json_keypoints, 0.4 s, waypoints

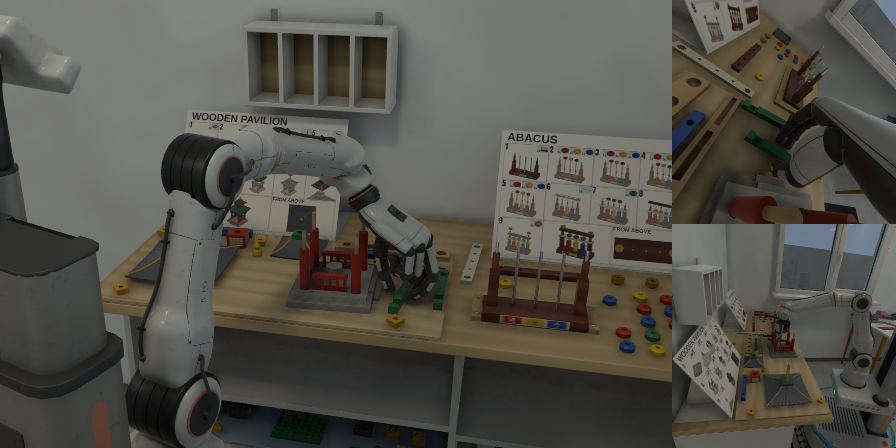R 610 -123 35, 0 1 -100, 17 -98 -1, 32, tips 21 40 177, 33 93 178, 9 93 178, -14 57 94, -30 56 85. Base. Camera -636 -694 751, 79 46 -39, 51 -86 1
{"arm": {"points": [610.8, -123.9, 155.2, 605.7, -97.4, 35.4, 614.8, -149.0, 35.1], "thumb": [21.0, 39.7, 176.6], "index": [33.5, 93.4, 177.7], "middle": [9.2, 93.4, 177.9], "ring": [-13.9, 57.1, 93.6], "little": [-30.3, 55.7, 84.7]}, "base": [0.0, 0.0, 0.000]}

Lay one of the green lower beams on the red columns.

{"arm": {"points": [610.5, -123.7, 150.4, 606.8, -104.4, 30.5, 613.4, -141.6, 30.3], "thumb": [21.1, 48.1, 176.6], "index": [33.5, 86.4, 177.7], "middle": [9.2, 84.6, 178.0], "ring": [-13.9, 57.3, 93.2], "little": [-29.9, 55.8, 84.9]}}
